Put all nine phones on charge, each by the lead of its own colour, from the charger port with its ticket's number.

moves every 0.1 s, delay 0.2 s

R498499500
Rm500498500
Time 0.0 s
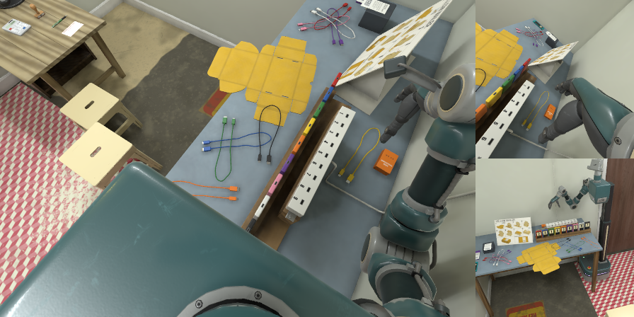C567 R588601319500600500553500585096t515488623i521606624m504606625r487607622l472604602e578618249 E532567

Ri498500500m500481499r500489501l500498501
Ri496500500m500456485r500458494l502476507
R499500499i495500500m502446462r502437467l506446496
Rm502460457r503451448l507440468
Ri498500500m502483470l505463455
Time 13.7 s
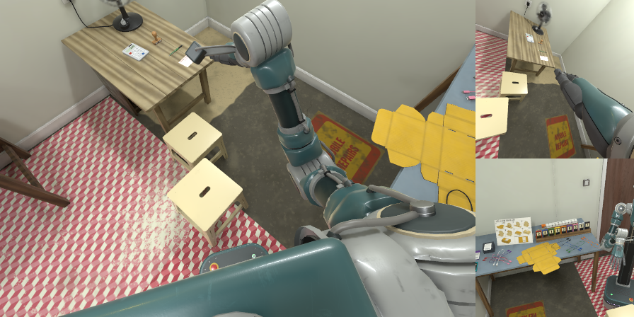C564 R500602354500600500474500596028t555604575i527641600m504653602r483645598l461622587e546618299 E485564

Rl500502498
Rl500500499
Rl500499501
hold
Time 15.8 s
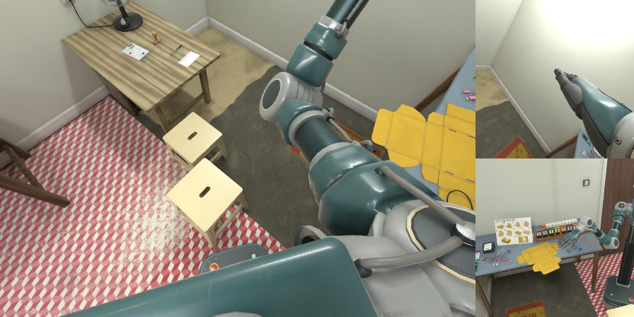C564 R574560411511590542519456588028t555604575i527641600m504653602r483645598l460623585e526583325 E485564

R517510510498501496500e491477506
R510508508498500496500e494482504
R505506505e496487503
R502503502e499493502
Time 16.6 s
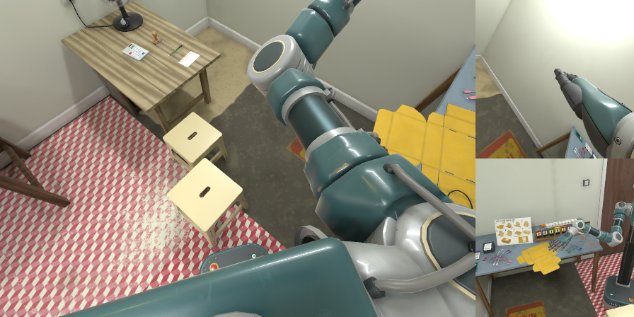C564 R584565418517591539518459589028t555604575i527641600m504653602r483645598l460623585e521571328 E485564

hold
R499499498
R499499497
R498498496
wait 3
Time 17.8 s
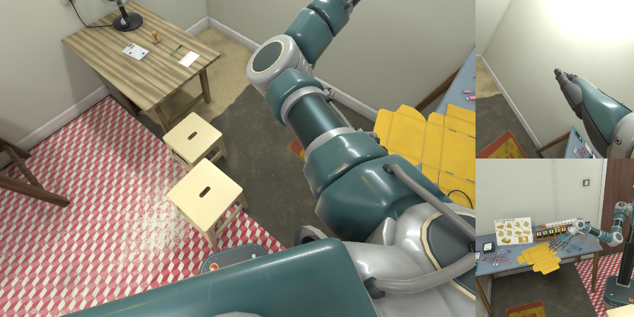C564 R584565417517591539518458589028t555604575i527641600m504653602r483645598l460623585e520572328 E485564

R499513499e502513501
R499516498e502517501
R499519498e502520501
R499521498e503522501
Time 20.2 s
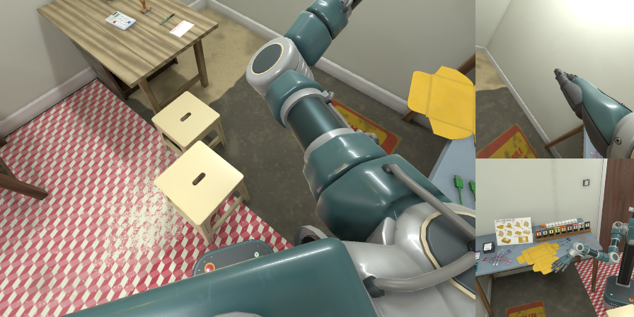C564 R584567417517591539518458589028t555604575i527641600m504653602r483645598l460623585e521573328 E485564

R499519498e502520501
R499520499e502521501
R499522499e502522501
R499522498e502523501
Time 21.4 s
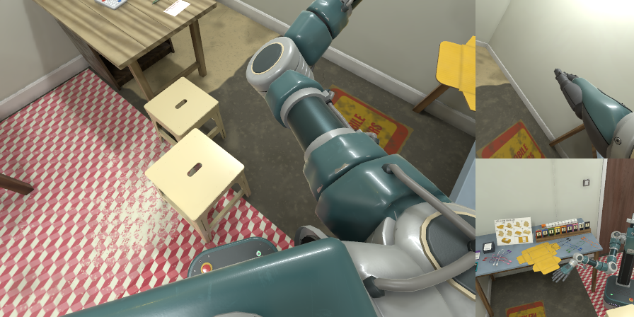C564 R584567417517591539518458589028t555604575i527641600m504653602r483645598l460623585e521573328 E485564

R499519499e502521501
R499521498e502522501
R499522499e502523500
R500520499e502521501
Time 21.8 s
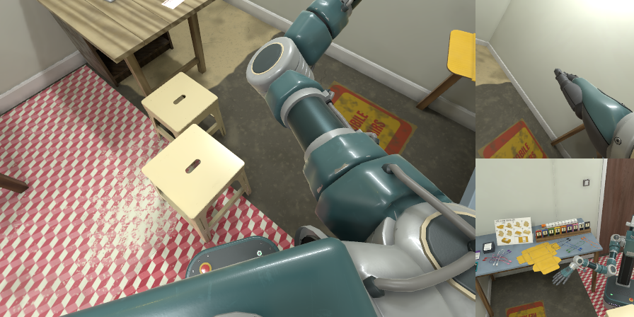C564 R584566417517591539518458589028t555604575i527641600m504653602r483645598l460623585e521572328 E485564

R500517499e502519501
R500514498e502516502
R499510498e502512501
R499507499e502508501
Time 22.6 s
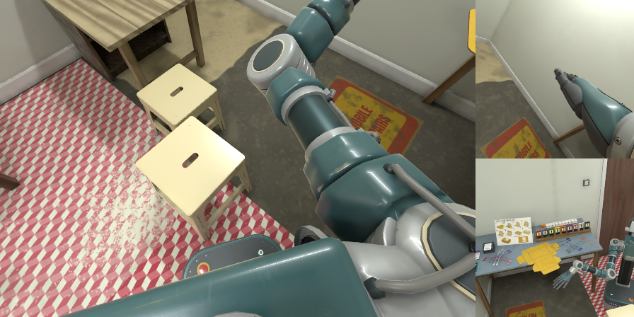C564 R584564417517591539518458589028t555604575i527641600m504653602r483645598l460623585e521571329 E485564

R499500498
hold
E493496
E472485
E441469
E407451
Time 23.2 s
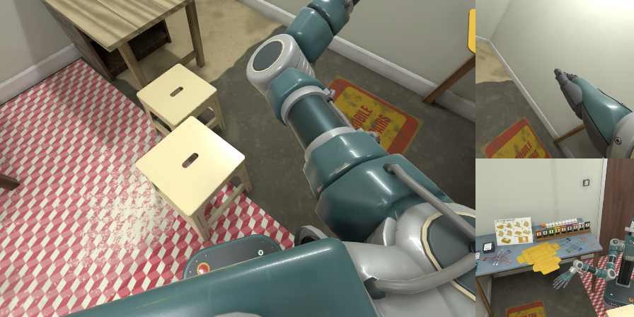C564 R581564418517591539517458589028t555604575i527641600m504653602r483645598l460623585e520571329 E484564

E378436
E357425
E347421
E350422
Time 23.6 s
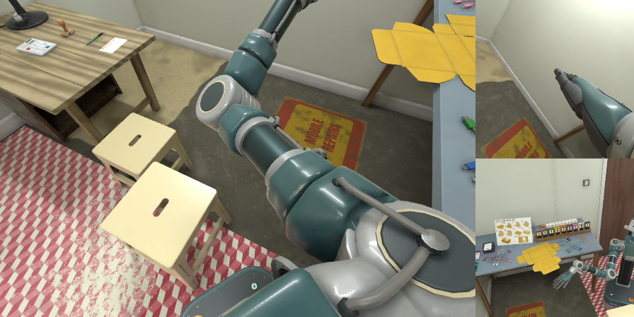C552 R507568431501591542482458589028t555604575i527641600m504653602r483645598l460623585e484574325 E462552

E365430
E391443
E426461
hold
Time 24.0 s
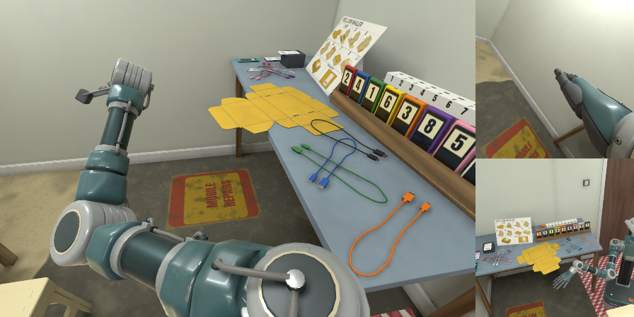C534 R392574393476591535434458562028t555604575i527641600m504653602r483645598l460623585e434580293 E427534

hold
hold
hold
hold
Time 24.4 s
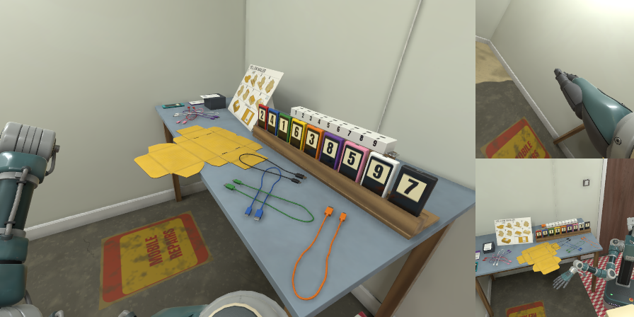C528 R363576368470591530423458548028t555604575i527641600m504653602r483645598l460623585e423583278 E416528

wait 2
B502497500
B510488500
B520474500
R499502502 B530463500
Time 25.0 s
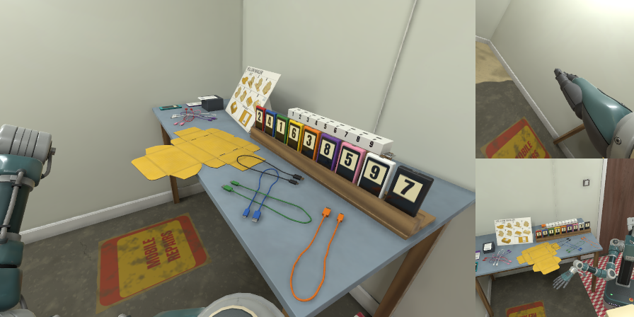C528 R363575368470590530423458548028t555604575i527641600m504653602r483645598l460623585e422583279 E416528

B534457500
B534458500
B529464500
B520475500
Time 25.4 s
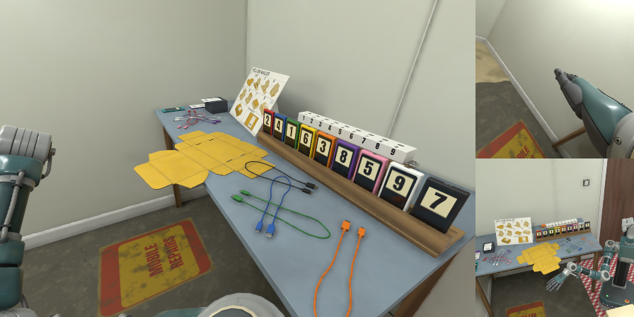C528 R362577368470591529423459548028t555604575i527641600m504653602r483645598l460623585e422583280 E416528

B508489500
hold
hold
hold
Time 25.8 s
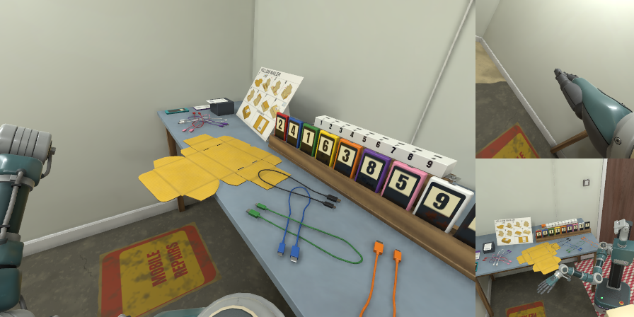C528 R363576367470591529423459548028t555604575i527641600m504653602r483645598l460623585e424582276 E416528

hold
hold
hold
hold
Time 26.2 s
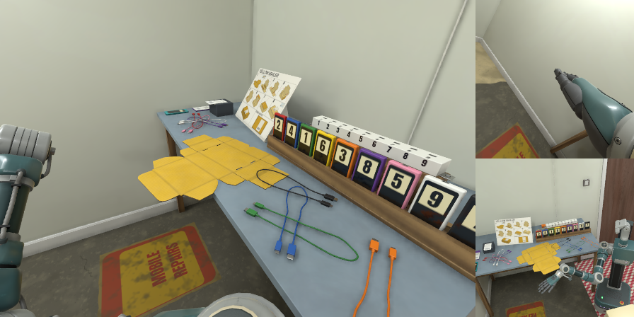C528 R363576368470591530423458548028t555604575i527641600m504653602r483645598l460623585e423583278 E416528

hold
hold
hold
B502498500
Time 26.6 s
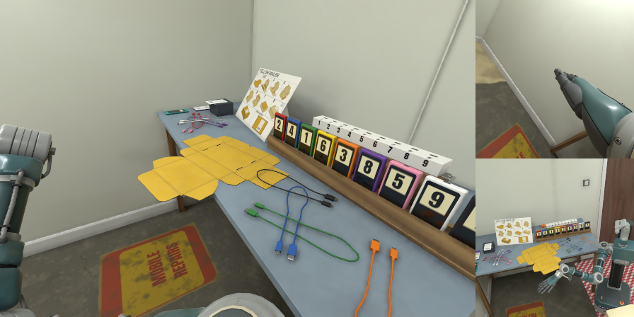C528 R363576368470591530423458548028t555604575i527641600m504653602r483645598l460623585e423583278 E416528

B504496500
B505494500
B505494500
B504496500
hold
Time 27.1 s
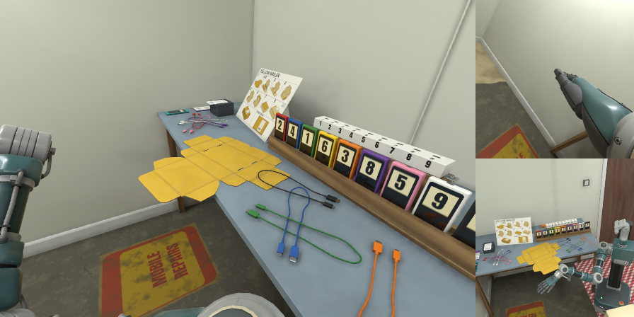C528 R363576368470591530423458548028t555604575i527641600m504653602r483645598l460623585e423583278 E416528

hold
hold
hold
hold
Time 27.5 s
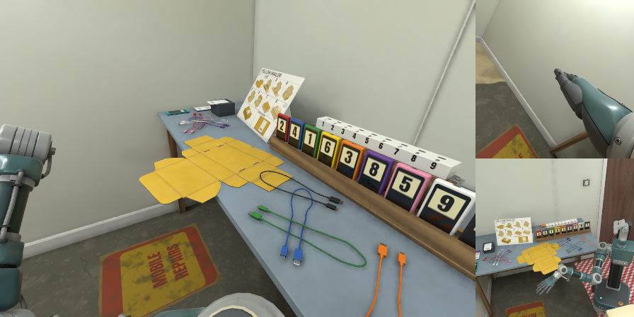C528 R363576368470591530423458548028t555604575i527641600m504653602r483645598l460623585e423583277 E416528

hold
hold
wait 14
Re497491495
Re493476487
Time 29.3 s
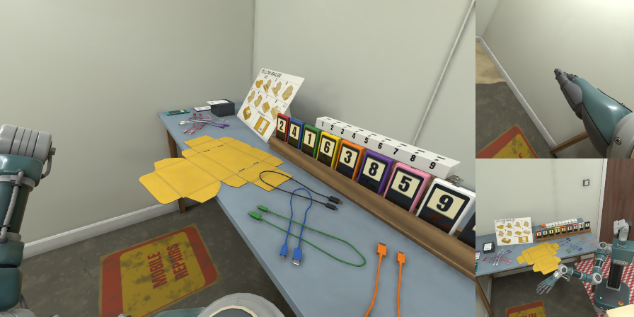C528 R363576368470591530423458548028t555604575i527641600m504653602r483645598l460623585e423583278 E416528

R501498499e492467483
Re494466484
Re496464485
Re497462488
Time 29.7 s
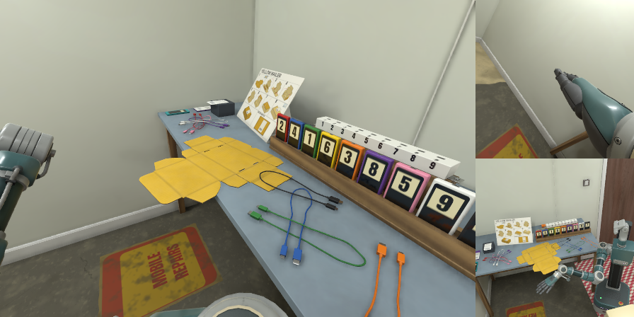C528 R363576368469591529423458548028t555604575i527641600m504653602r483645598l460623585e421571271 E416528

hold
hold
hold
hold
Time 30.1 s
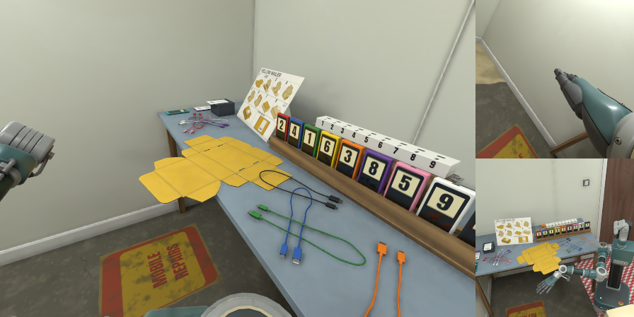C528 R363575368469591529423458548028t555604575i527641600m504653602r483645598l460623585e420561268 E416528

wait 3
R511501508500503500500
R521502518500506500500e501524517
R532504529500509500500e504540526
R538507535500510500500e507542533
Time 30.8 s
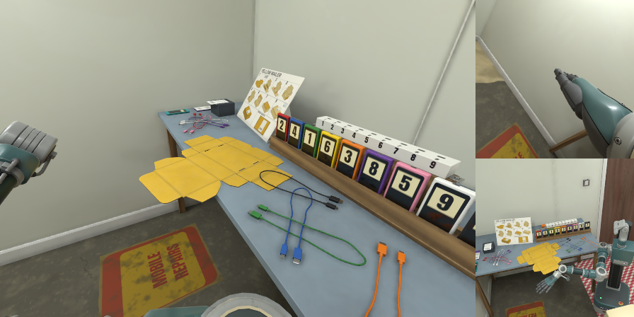C528 R367575372471591531425458551028t555604575i527641600m504653602r483645598l460623585e420564270 E416528

R544505540501512501500e509532533
R546507542501513501500
R548506544500513501500
R548506544500513501500
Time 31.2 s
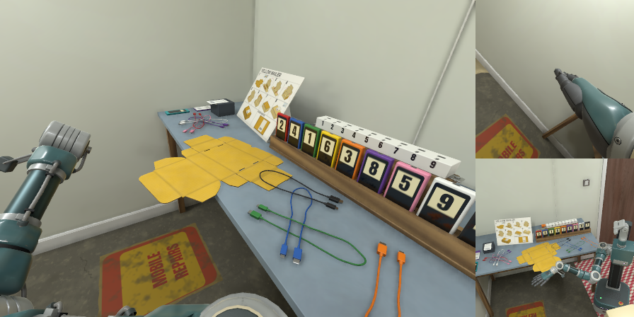C528 R383579388476590536435458563028t555604575i527641600m504653602r483645598l460623585e423577283 E416528

R548506545501513500500
R547507544501513500500
R548507545500513500500e513500534
R548508545500513501500e514497534
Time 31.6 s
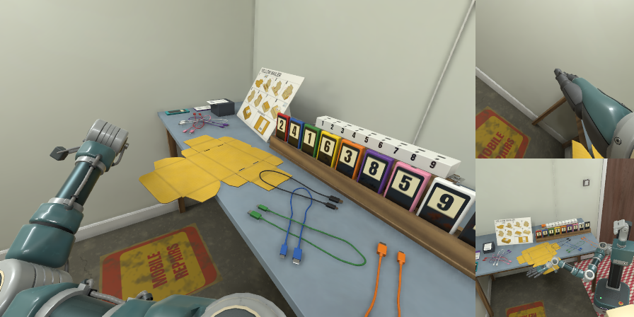C528 R403582408482590540448457574028t555604575i527641600m504653602r483645598l460623585e426579296 E416528

R547508545501512501500
R547508545501512500500
R547509545501511500500
R546510546501509500500
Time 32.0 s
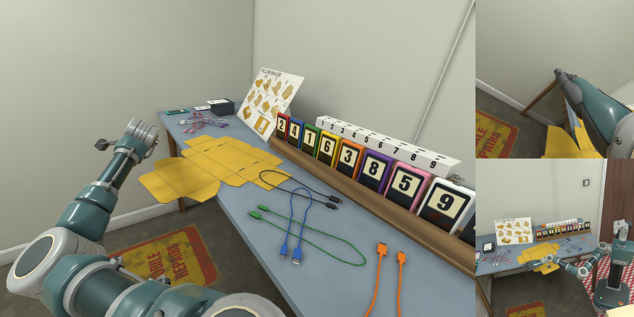C528 R422586427489590542462457582028t555604575i527641600m504653602r483645598l460623585e433578310 E416528

R543512545501507500500
R540513543500505501500
R534513538e534495534
R529513533501501500500e532493530
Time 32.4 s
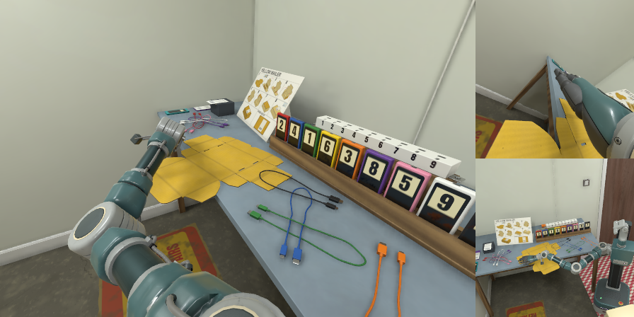C528 R440591447493590543471457585028t555604575i527641600m504653602r483645598l460623585e445578326 E416528

R523510527e530495524
R518508520
R510504510
R503501502
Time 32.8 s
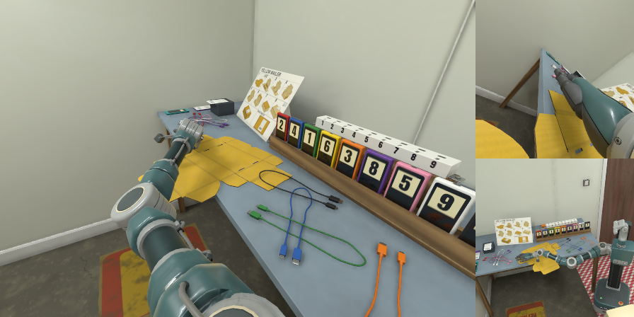C528 R450596459494590544472457586028t555604575i527641600m504653602r483645598l460623585e456576337 E416528

hold
hold
hold
hold
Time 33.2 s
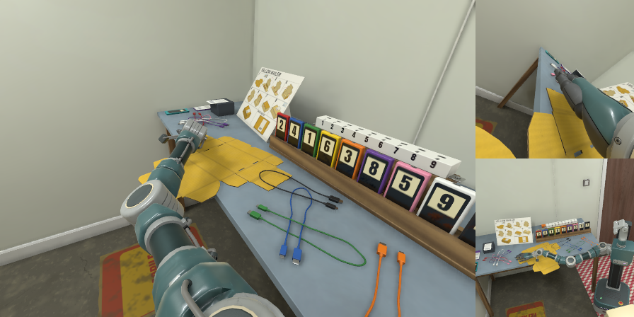C528 R450596460494590544472456585028t555604575i527641600m504653602r483645598l460623585e457576337 E416528

B502499500
R501498499 B507496500
R501499499 B511494500
B509495500
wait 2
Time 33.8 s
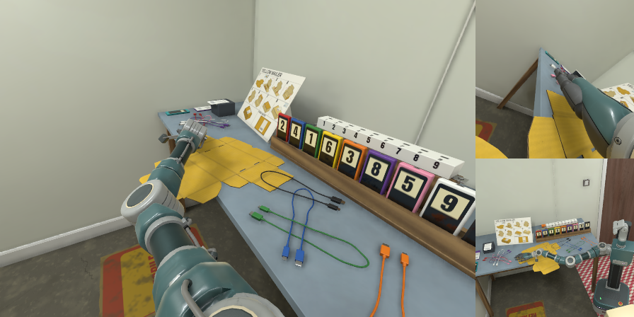C528 R450597460494590544472456585028t555604575i527641600m504653602r483645598l460623585e457576338 E416528

hold
hold
hold
hold
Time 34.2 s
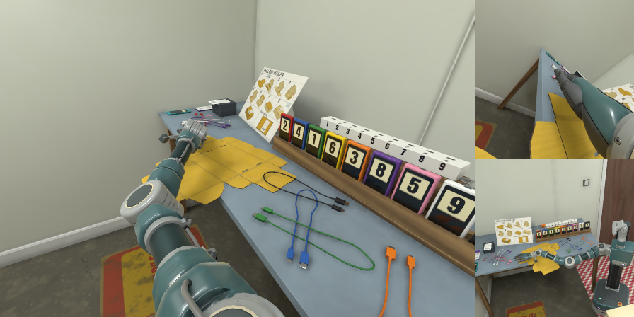C528 R450596460494590544472456585028t555604575i527641600m504653602r483645598l460623585e457576338 E416528

hold
R500502505500501502500
R499507512500502504500
R498512519501503506500
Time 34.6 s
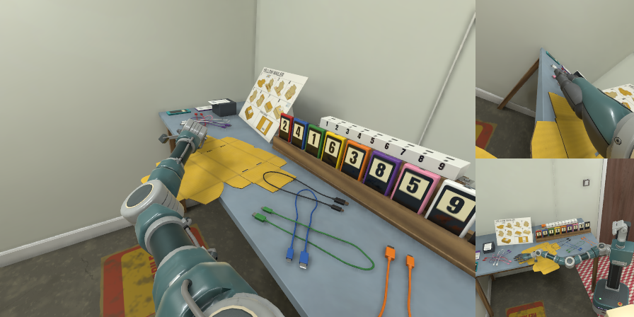C528 R450596461494590544472456585028t555604575i527641600m504653602r483645598l460623585e458576338 E416528

R498514522501503507500
R498515518501502506500
R499516512501502504500
R499514504e544489517
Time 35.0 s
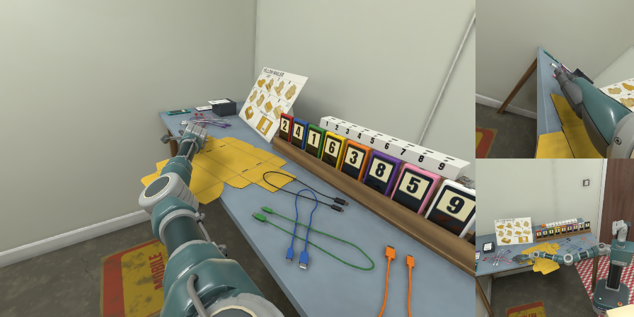C528 R449602469488589544479454586028t555604575i527641600m504653602r483645598l460623585e471572346 E416528

R502512498500500501500e537488512
R503510494e522493506
hold
hold
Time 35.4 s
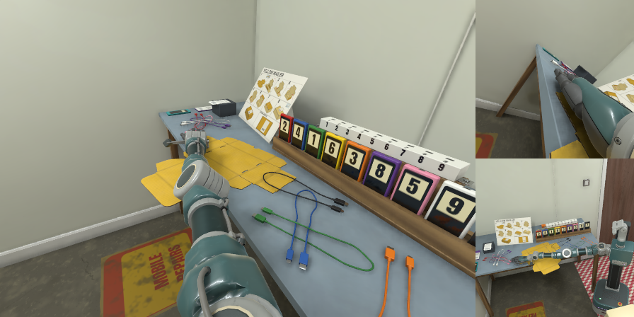C528 R448608472487588545481453586028t555604575i527641600m504653602r483645598l460623585e483569350 E416528

R501499495
hold
Rm500499501
hold
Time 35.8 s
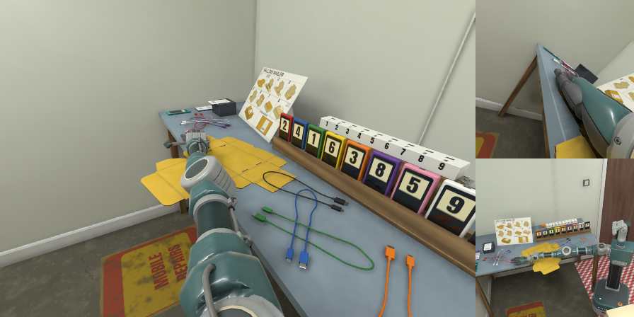C528 R448608472486588545481453586029t555604575i527641600m504654601r483645598l460623585e485568351 E416528

hold
R501498495
R499496495m501498502
R499495495
hold
Rm500501500
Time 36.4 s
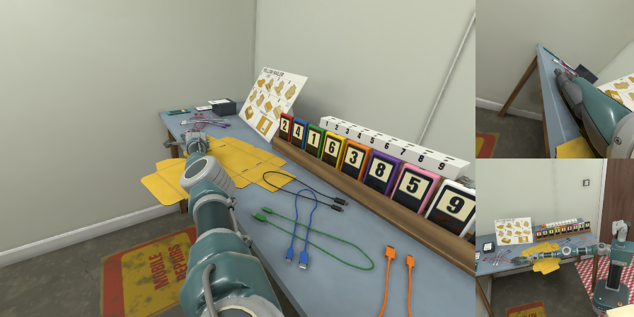C528 R447607472486588545481453586028t555604575i527641600m505653603r483645598l460623585e484568351 E416528

hold
hold
hold
hold
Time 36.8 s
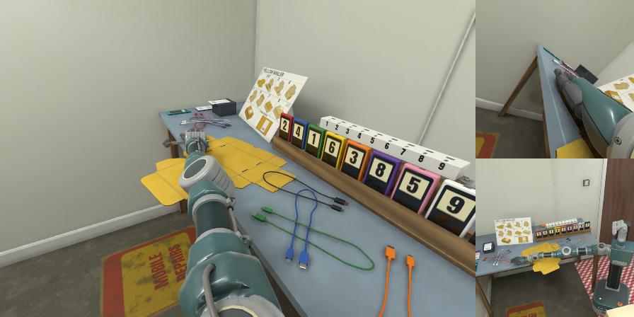C528 R447607472486588545481453586028t555604575i527641600m505654602r483645598l460623585e484568351 E416528

R502498495
hold
hold
hold
hold
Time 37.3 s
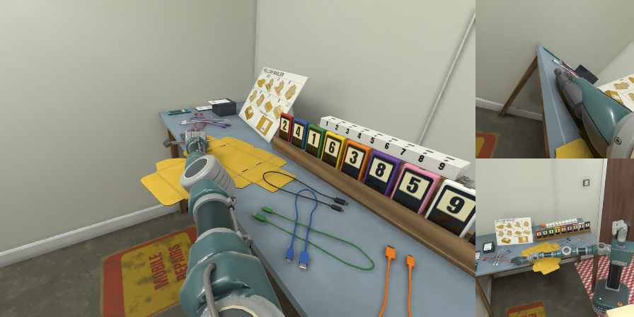C528 R447607472486588545481454587028t555604575i527641600m505654602r483645598l460623585e485567351 E416528

hold
R502499495
R502500495
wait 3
R501499495
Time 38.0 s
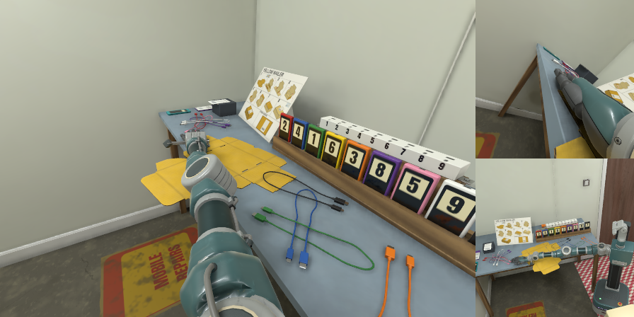C528 R448608472486588545481453587028t555604575i527641600m505654602r483645598l460623585e485567351 E416528

hold
R502500495m500497503
R501499496m500497503e490508496
R501497495m500498501e474517491
R502499491m499500499e462520487
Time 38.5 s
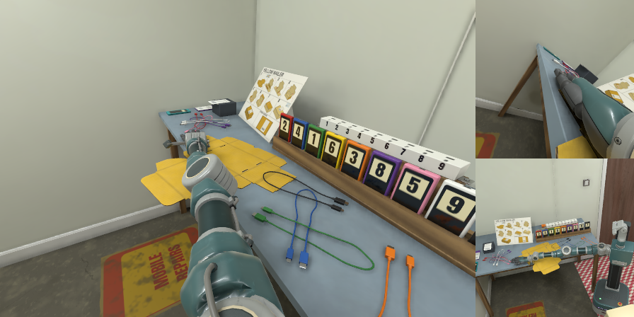C528 R448608472486588545481453586028t555604575i527641600m505653603r483645598l460623585e484568351 E416528

R504501488m500501498
R505501487
R506499487m500499501
R506498486m500500501
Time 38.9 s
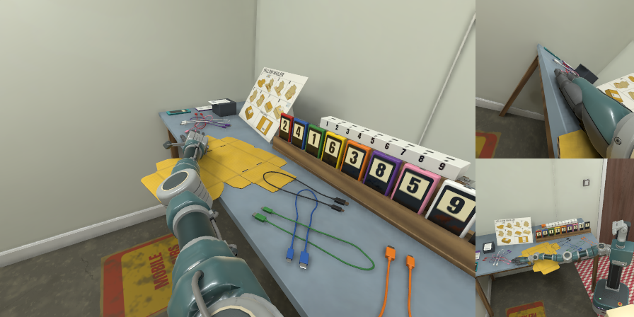C528 R448608469486588545481453586028t555604575i527641600m504653601r483645598l460623585e470575345 E416528

R505498485
R505499485
R504499485
R504499486
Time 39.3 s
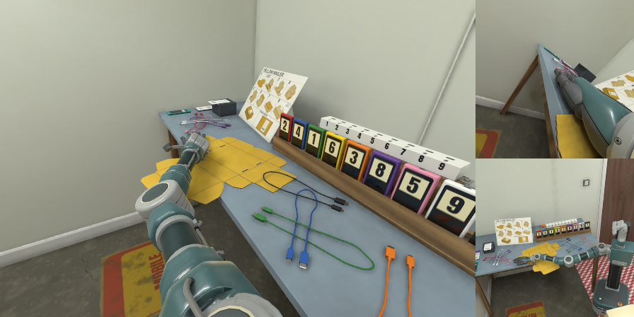C528 R450608464486588545481453586028t555604575i527641600m504654602r483645598l460623585e461578339 E416528

R503498490
R503499493
R502499496
hold
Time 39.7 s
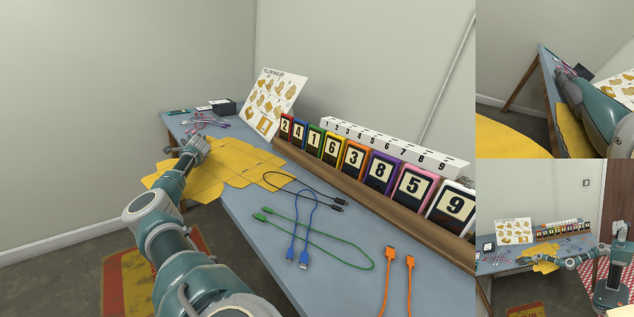C528 R451608460486588545481453586028t555604575i527641600m504653602r483645598l460623585e457581336 E416528

hold
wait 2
R501499500
R501499501
R501499501
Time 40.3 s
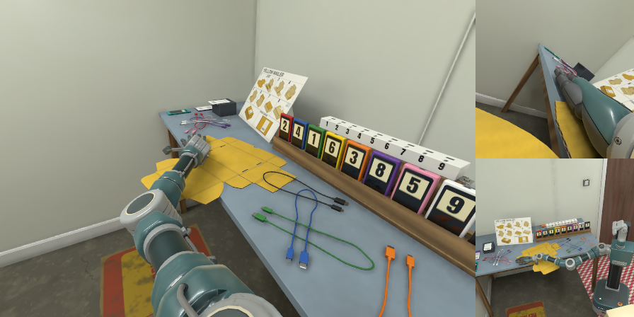C528 R451608460486588545481453586028t555604575i527641600m504653602r483645598l460623585e457581336 E416528

R500499500
hold
hold
hold
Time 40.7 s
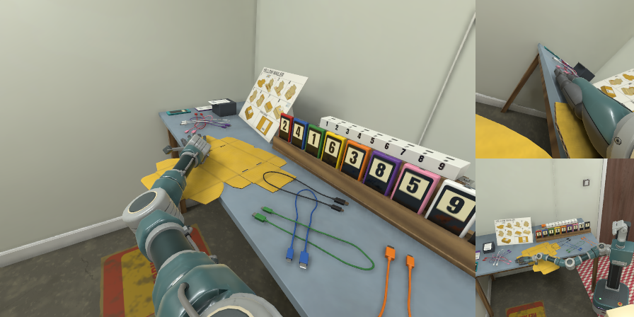C528 R451608461486588545481453586028t555604575i527641600m504653602r483645598l460623585e457580336 E416528

R501495499
R501491499
R500487500
R500486502
R500488505
